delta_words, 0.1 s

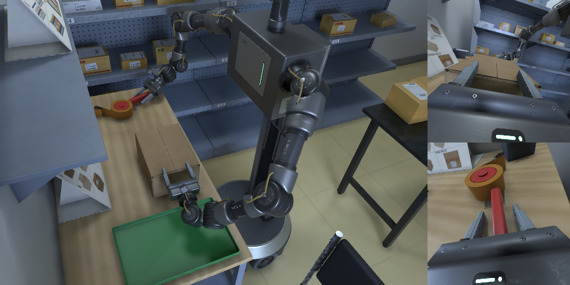R -322 1098 1475, -67 42 -61, -67 0 74, 60. L -83 983 890, -38 -20 91, 92 0 38, 84. Base. Camera 1123, 4 68 73, 100 -6 0

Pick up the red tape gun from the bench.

R left 1 down 1 near 1 close 40 L right 1 down 7 near 3 tipright 1 open 1 B500500500
